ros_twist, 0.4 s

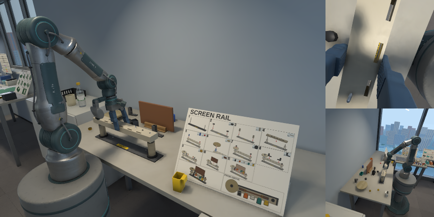R 319 81 126, 4 -12 -99, -97 -23 -1, 56. Base. Camera -81 -910 588, 55 77 -34, 80 -60 -7

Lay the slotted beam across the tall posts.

twist: {linear: {x: 0.000, y: 0.001, z: -0.044}, angular: {x: -0.01, y: 0.01, z: 0.00}}
gripper: {position: 0.071}
cmd_vel: {linear: {x: 0.000, y: 0.000}, angular: {z: 0.000}}
